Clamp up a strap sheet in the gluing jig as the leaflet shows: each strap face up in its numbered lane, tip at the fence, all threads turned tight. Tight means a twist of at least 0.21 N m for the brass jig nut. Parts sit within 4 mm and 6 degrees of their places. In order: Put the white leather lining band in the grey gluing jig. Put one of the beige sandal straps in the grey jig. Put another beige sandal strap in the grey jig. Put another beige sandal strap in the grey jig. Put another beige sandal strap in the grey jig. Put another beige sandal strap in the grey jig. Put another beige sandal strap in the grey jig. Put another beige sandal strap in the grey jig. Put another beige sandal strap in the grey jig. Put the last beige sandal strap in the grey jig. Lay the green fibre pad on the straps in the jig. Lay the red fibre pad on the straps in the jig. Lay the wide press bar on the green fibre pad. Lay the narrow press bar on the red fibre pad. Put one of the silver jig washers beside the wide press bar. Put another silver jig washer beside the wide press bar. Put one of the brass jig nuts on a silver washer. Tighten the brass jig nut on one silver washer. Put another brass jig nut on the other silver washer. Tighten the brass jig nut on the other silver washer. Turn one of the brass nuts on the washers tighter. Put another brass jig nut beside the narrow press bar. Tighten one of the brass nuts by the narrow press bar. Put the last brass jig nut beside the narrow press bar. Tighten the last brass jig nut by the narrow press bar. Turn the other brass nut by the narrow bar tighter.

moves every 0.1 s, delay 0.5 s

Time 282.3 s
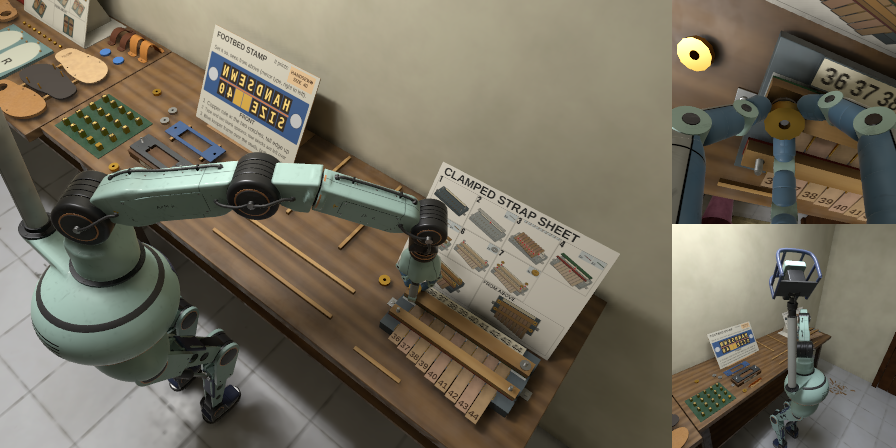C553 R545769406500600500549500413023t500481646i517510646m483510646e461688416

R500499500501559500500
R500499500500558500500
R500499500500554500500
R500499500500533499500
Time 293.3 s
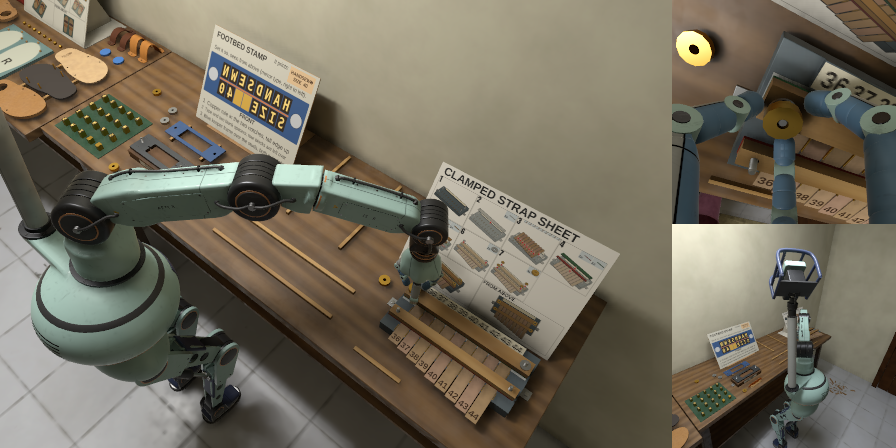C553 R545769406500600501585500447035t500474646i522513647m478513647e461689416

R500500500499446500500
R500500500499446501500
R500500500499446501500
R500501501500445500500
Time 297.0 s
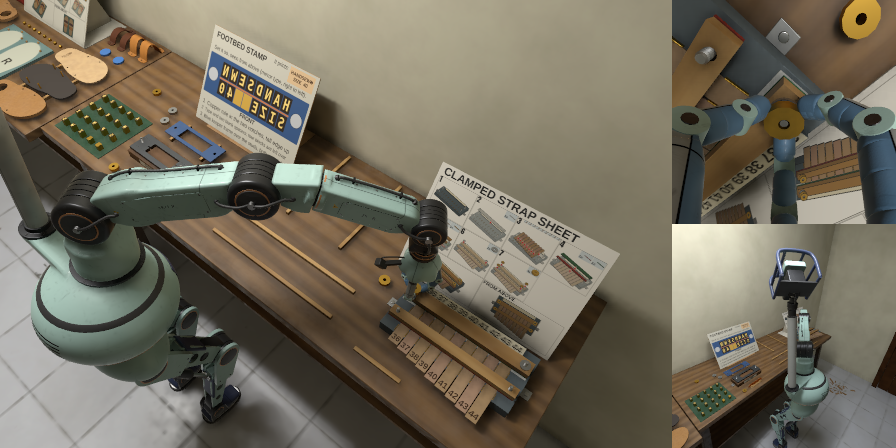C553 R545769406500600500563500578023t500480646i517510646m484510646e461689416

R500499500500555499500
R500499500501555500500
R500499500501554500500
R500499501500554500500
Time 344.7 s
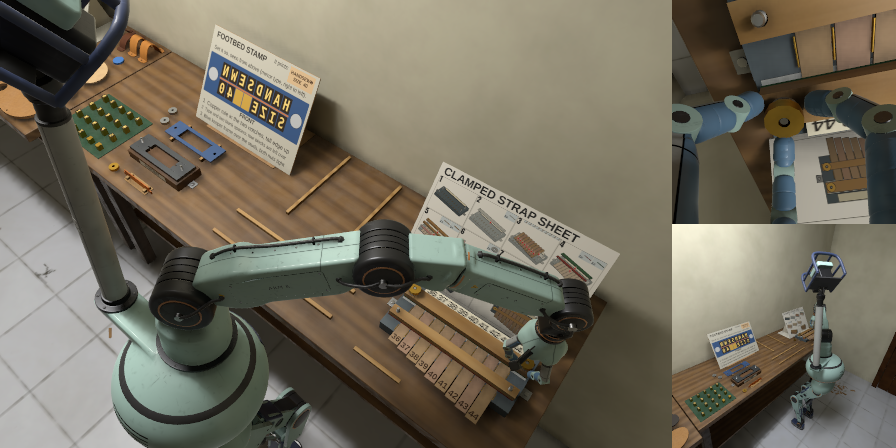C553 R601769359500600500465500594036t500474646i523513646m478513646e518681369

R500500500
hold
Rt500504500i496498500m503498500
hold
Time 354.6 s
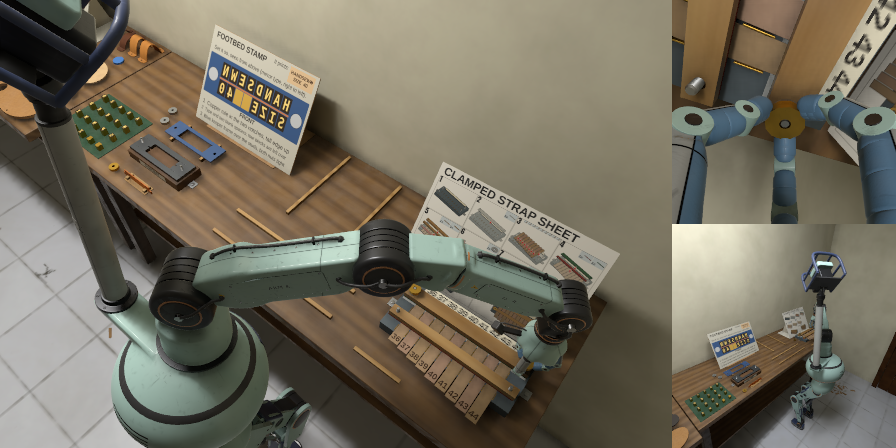C553 R601769359500600500587500549022t500482646i517510645m484510645e518681369

hold
Rm532478473
hold
R500499500500504499500
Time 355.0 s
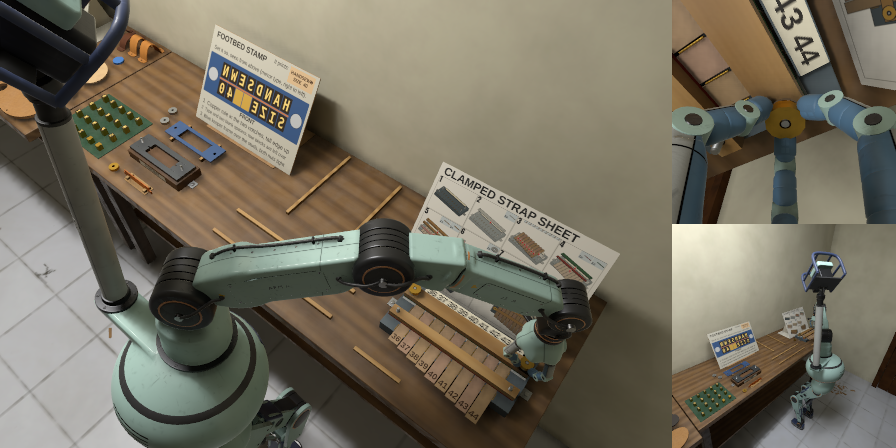C553 R601769359500600500595500470022t500482646i517509645m484510645e518681369

R500499500500511499500
R501499500500517500500
R501500500500519500500
R500500500500515500500i465481473m532477472
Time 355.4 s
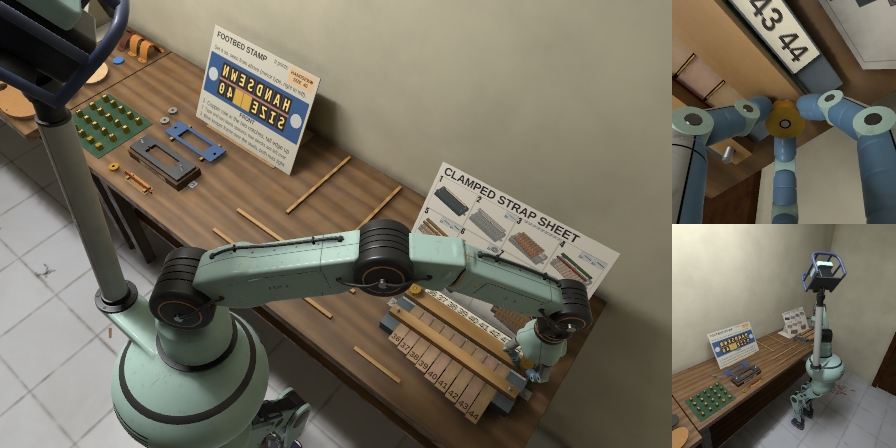C553 R601769359500600500594500466022t500482646i517509645m484510645e518681369

R500500500500508500500
hold
hold
hold
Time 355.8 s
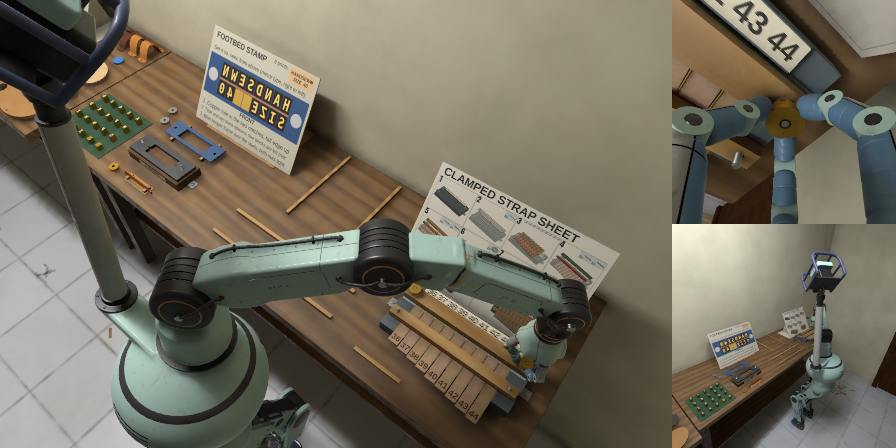C553 R601769359500600500584500445022t500482646i517509645m484510645e518681369

R500500500500517499500
R500500500500535499500
R500500500501541500500
R501500500501538500500
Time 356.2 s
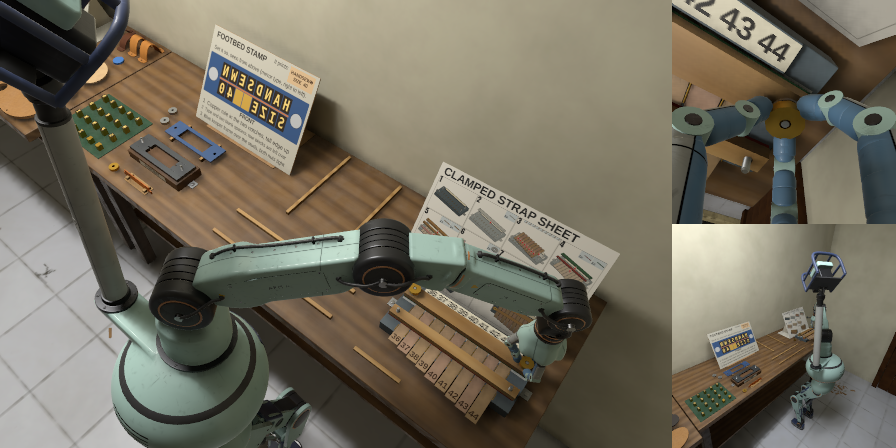C553 R601769359500600500580500440022t500482646i517510645m484510645e518681369

R500500499500524500500
R500500500500509500500
hold
Ri464483473m531476473
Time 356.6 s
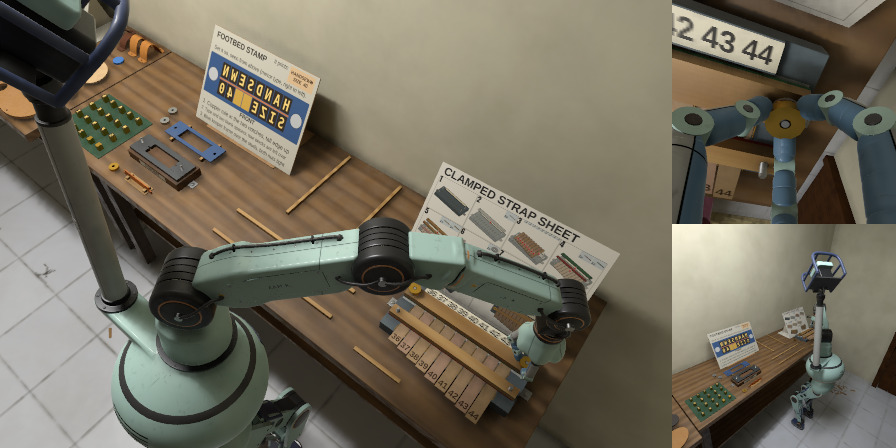C553 R601769359500600500549500413022t500482646i517509645m484510645e518681369

hold
R501500499499504500500
R500500499500511500500
R500500500500517499500
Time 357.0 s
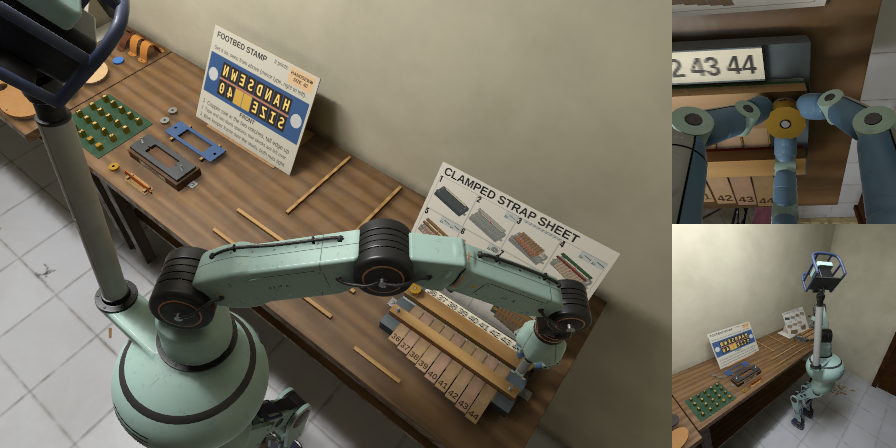C553 R601769359500600500529501404022t500482646i518509645m484511645e518681369

R500500499500519500500
R500500499500514500500t500530482m531475472
R500500499500507500500
hold
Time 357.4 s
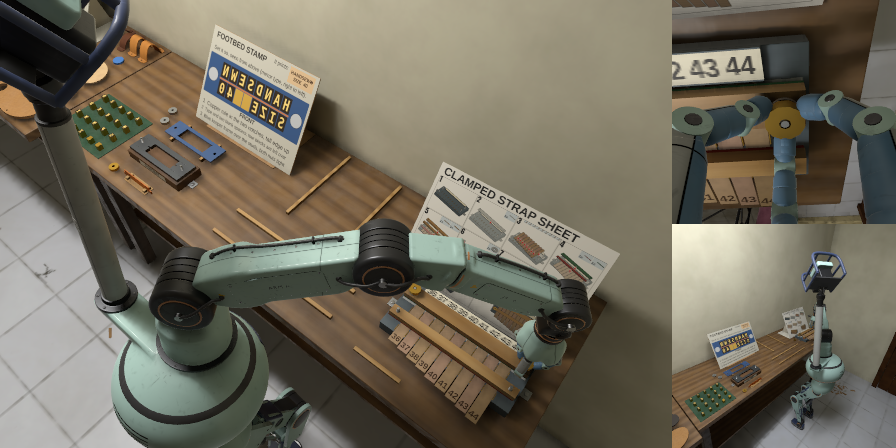C553 R601769359500600500523500403022t500482646i518509645m484510645e518681369

hold
R500500500500508500500
R500500500500516500500
R500500499500519500500
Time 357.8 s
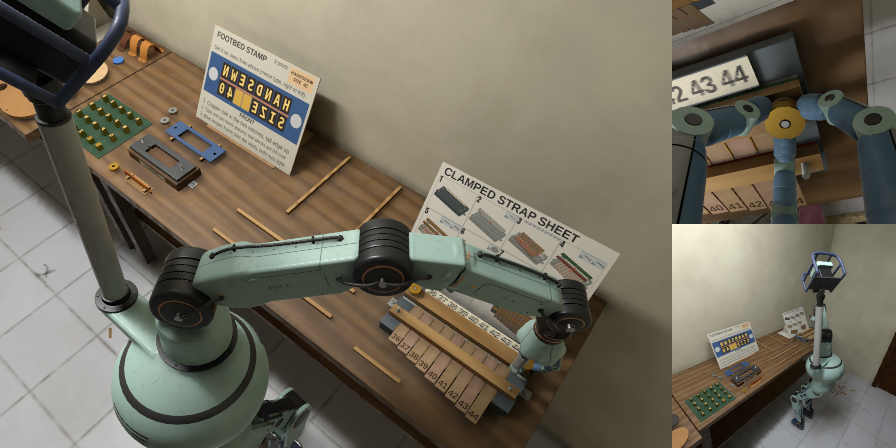C553 R601769359500600500503500400022t500482646i518509645m484510645e518681369

R500500499500518500500
R500500499500512500500
hold
hold
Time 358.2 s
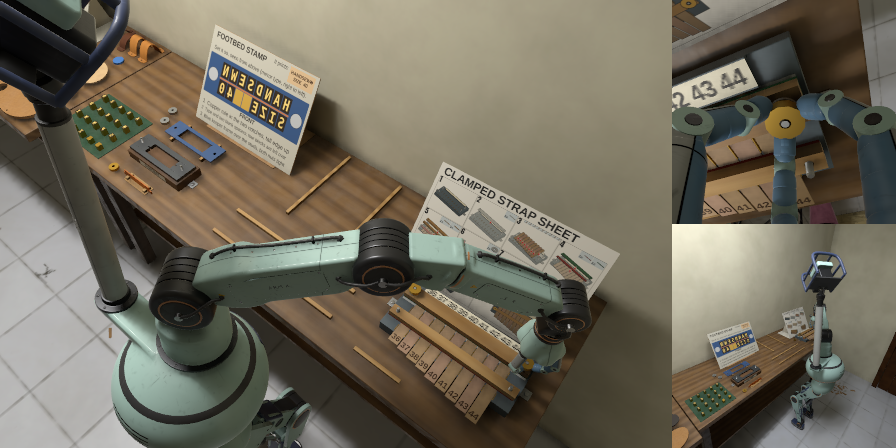C553 R601769359500600500492500400022t500482646i518509645m484510645e518681369

R500500499499508500500i463484473m530474473
R500500499499515500500
R500500499500517500500
R500500499500517500500
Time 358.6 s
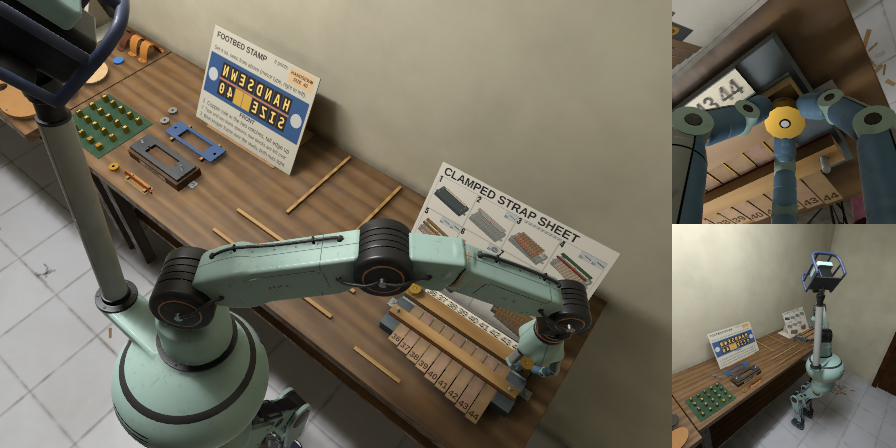C553 R601769359500600501475501403022t500481646i518508645m484510645e518681369

R500500499500511500500
hold
Rt501530481i462486472m529473472
hold
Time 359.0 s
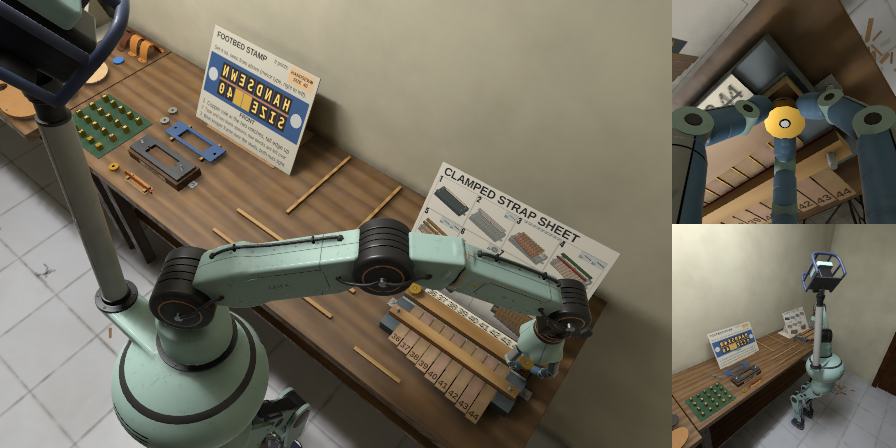C553 R601769359500600500459500409022t500481646i518508645m484510645e518681369

hold
R500500499500508500500
R500500499500514500500
R500500499500515500500
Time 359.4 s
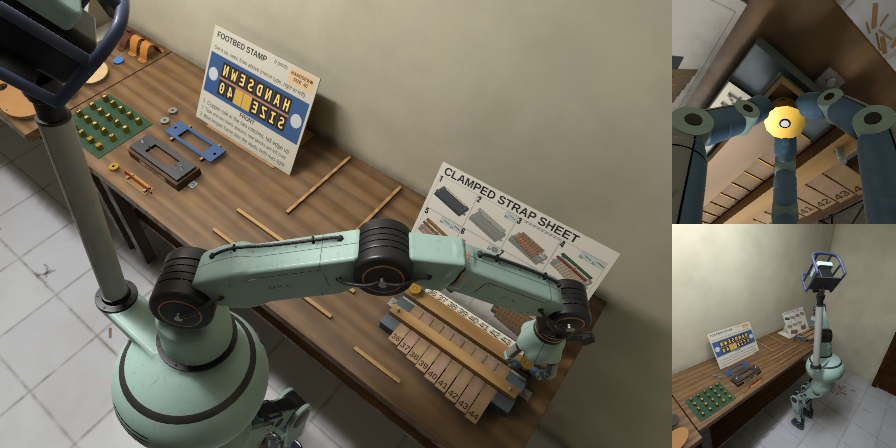C553 R601769359500600500451500413022t500481646i518508645m485510645e518681369

R500500499500515500500
R500500499500510500500t501530481m528472472
hold
hold
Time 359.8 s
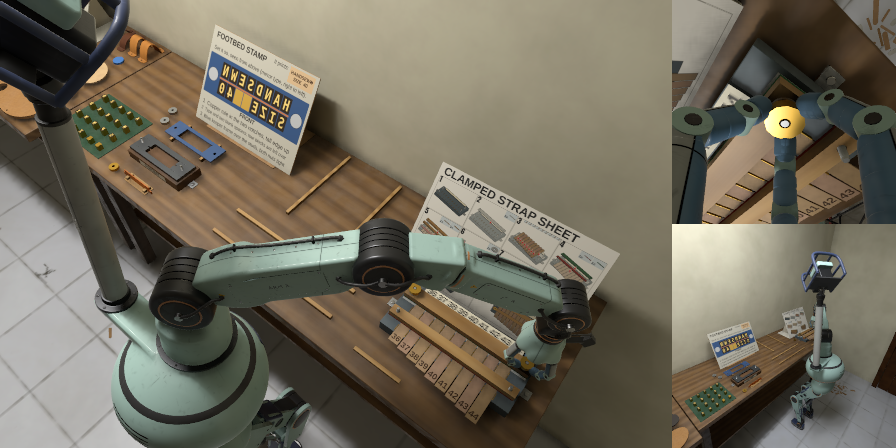C553 R601769359500600500443500418022t500481646i518508645m485510645e518681369

hold
R500500499499505500500t501530481i462487472m528471472
R500500499500510500500
R500500499500512500500
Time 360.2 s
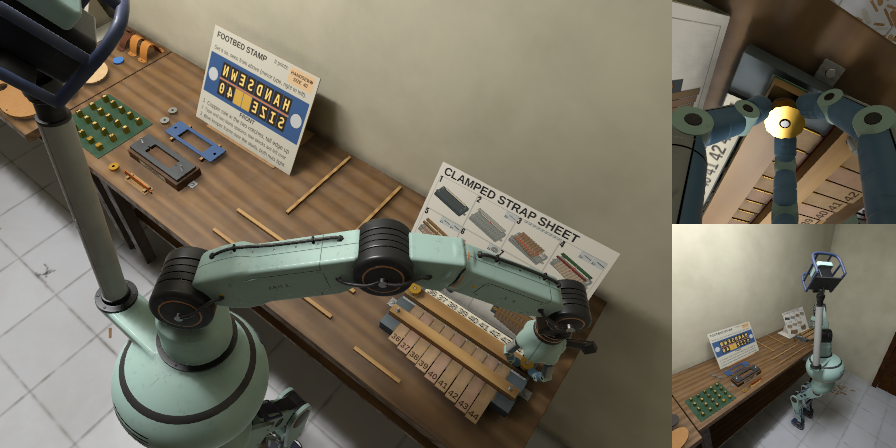C553 R601769359500600500433500426022t500481646i518508645m484510645e518681369

R500500499500512500500
hold
hold
Rt501530481i461488472m527470472
hold
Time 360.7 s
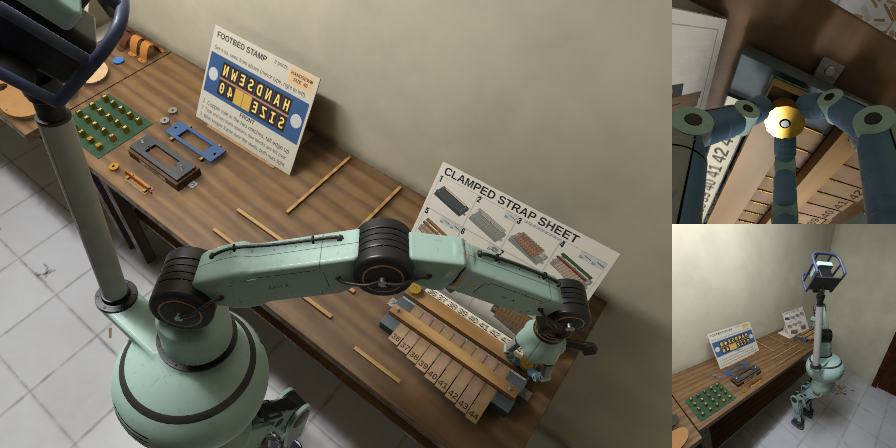C553 R601769359500600500427500432022t500481646i518508645m484510645e518681369

R500500499500502500500
R500500499500506500500
R500500499500510500500
R500500499500512500500t501530481
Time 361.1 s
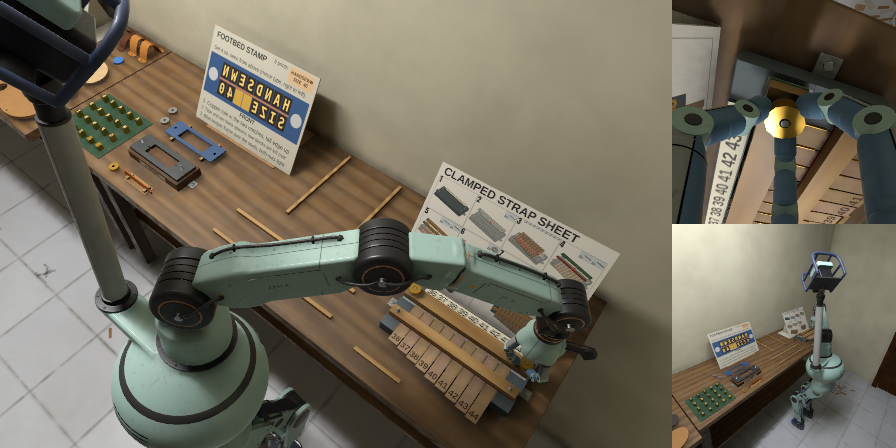C553 R601769359500600500422500437022t500481646i518508645m484510645e518681369

R500500499500511500500t501530481
R500500499500508500500t501530481i461489472m527469471
Rt501530481
Rt501530481
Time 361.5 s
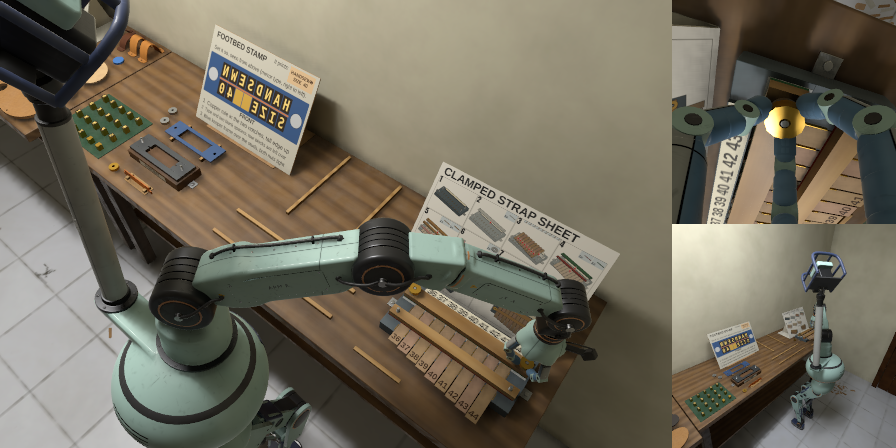C553 R601769359500600500419500441022t500481646i518508645m484510645e518681369

Rt501530481
Rt501530481
Rt501519490i475490486m520479484
Rt500503499i495499499m503496499
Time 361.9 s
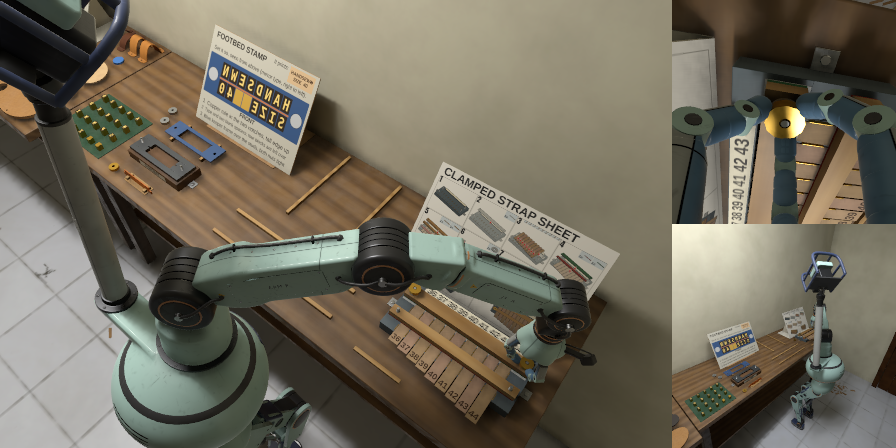C553 R601769359501600500413501451022t500481646i518508645m484510645e518680369

Rt500498500i501501500m499501500
Rt500497500i502503500m497501500
Rt500492500i506505500m493503500
R500500500t500491499i507507500m491503500
Rt500493500i505505501m492503501
Rt500498500m496501501
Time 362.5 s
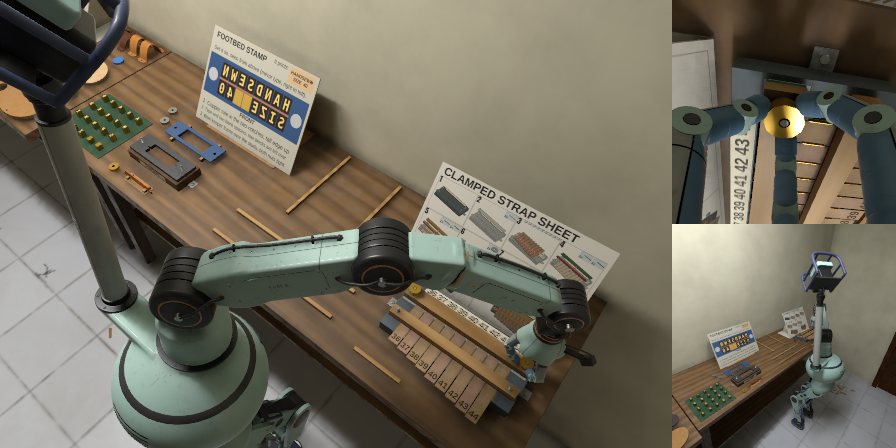C553 R601769359501600500413501451025t500479647i520508646m484512646e518680369

hold
hold
Ri499500500
hold
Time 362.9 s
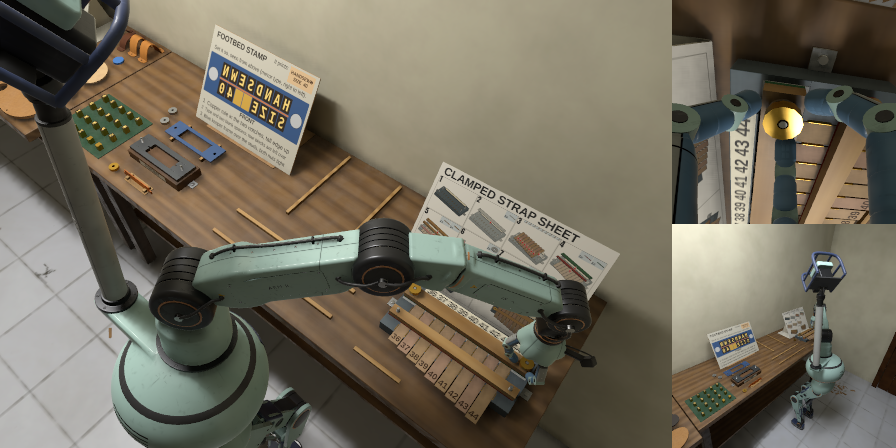C553 R601769359500600500412501452042t500470646i525514646m476515646e518680369

hold
R500493500
R498485501500499501500
R492481507500496500500
R484482514500490500500
R478488518499474500500
R476496520499459500500
R477499520500452501500
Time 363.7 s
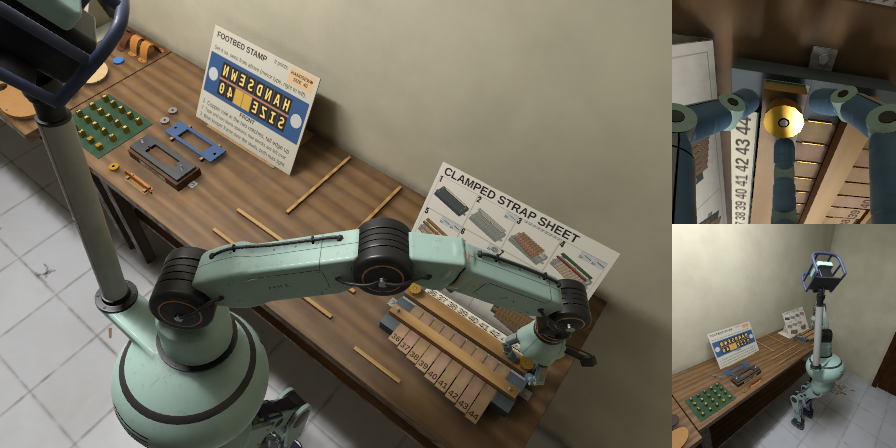C553 R601767359500600500412500452043t500471647i525515647m474515647e518679369

R479500518500450501500
R480500517500449500500
R480500518499449500500
R480500517499449501500
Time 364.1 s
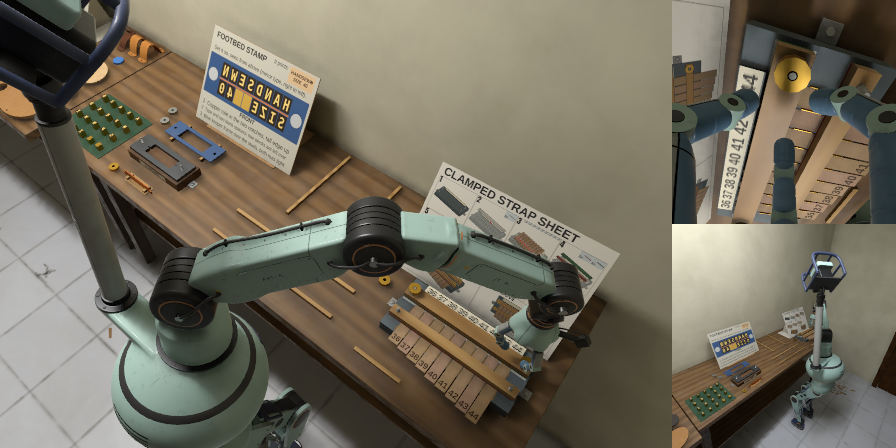C553 R593761365501600500430500429043t500471647i525515647m474515647e511665374

R480500517500450501500
R480500517500450501500
R479500518500449500500
R479500518500450500500
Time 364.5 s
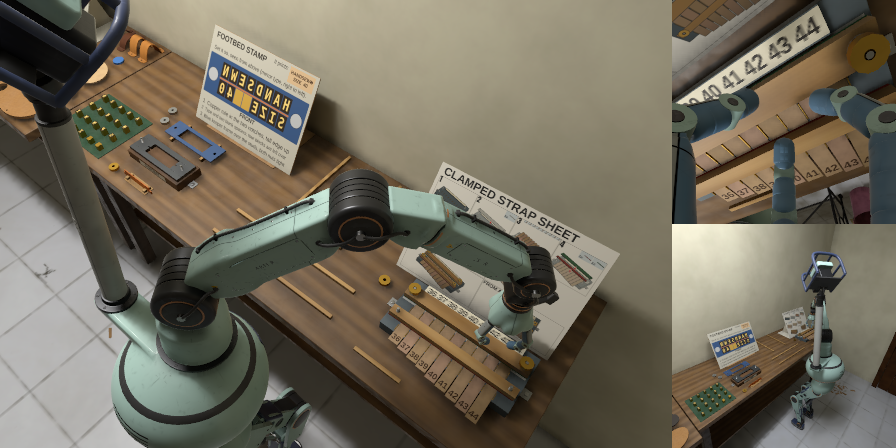C553 R584761373501600500499500400043t500471647i525515647m474515647e506657379

R480500517499450501500
R480500517499449501500
R480500517500450501500
R479500517500450500500
